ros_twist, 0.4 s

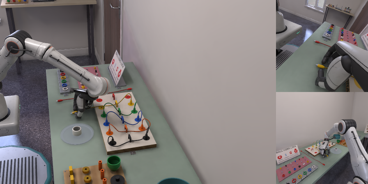R 486 -171 -2, -33 0 -95, -1 100 0, 11, tips 24 43 154, 25 90 156, 9 62 105, -14 57 94, -30 56 84. Base. Camera 387 -1562 1002, 25 81 -53, 96 -27 4

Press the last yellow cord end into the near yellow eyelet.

twist: {linear: {x: 0.000, y: 0.000, z: 0.000}, angular: {x: 0.00, y: 0.00, z: 0.00}}
gripper: {position: 0.003}
thumb: {thumb_x: 0.000, thumb_y: 0.010, thumb_z: -0.002}
index: {index_x: 0.003, index_y: -0.020, index_z: -0.001}
middle: {middle_x: 0.000, middle_y: 0.000, middle_z: 0.000}
ring: {ring_x: 0.000, ring_y: 0.000, ring_z: 0.000}
little: {little_x: 0.000, little_y: 0.000, little_z: 0.000}
cmd_vel: {linear: {x: 0.000, y: 0.000}, angular: {z: 0.000}}
